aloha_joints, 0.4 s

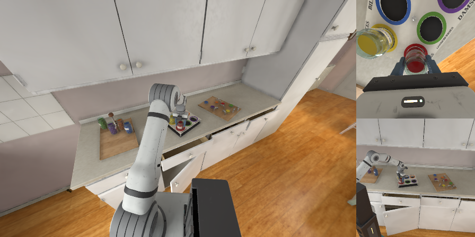R joints 100 49 81 0 51 0, -54 -624 81, 0 1 -100, -98 18 0, 55. Torso joints 587. Base. Head -87 41. Camera -72 65 742, 4 -75 -66, -100 -5 0
[1.750, 0.848, 1.408, -0.006, 0.893, 0.004, 0.50, 0.587, 0.000, 0.000, 0.000, -1.517, 0.714]

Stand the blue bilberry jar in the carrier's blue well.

[1.751, 0.849, 1.405, -0.002, 0.895, 0.000, 0.64, 0.587, 0.000, 0.000, 0.000, -1.517, 0.714]
